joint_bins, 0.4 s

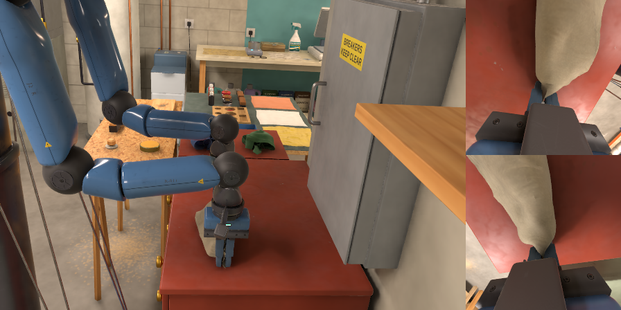R joints -1 6 92 0 -99 -90, 471 -207 936, -1 1 -100, 100 1 -1, 10. L joints -25 12 85 0 -97 -65, 467 34 937, -1 0 -100, -100 1 1, 11. Torso joints 844. Base. Camera 417 -979 1530, 7 91 -40, 100 -5 6

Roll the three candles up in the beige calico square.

128 129 127 128 129 128 18 128 129 126 128 129 128 18 128 128 128 128
